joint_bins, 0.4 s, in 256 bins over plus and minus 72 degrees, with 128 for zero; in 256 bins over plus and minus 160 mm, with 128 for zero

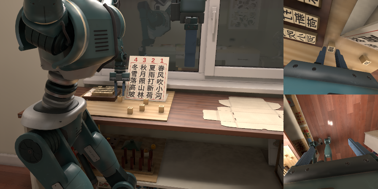R joints -27 134 39 109 -52 82 -139, 401 -262 391, 0 0 -100, 0 -100 0, 110. L joints 25 118 -108 110 -32 19 28, 30 531 56, 1 -18 -98, 100 8 0, 30. Torso joints 382. Base. Camera 395 -862 478, -16 94 -28, 99 17 0

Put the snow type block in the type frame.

128 128 128 128 128 128 128 255 130 123 125 125 129 125 127 69 128 128 128 128
